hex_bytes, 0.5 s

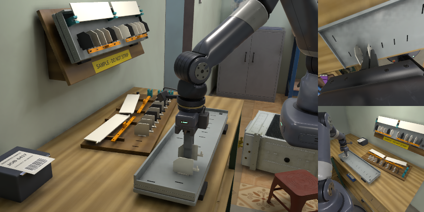R 83 382 702, 1 100 0, 33 0 94, 1. Base. Camera 467, 1 34 94, 100 -2 0

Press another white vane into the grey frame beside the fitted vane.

80F8028187F3807805FEF800800800
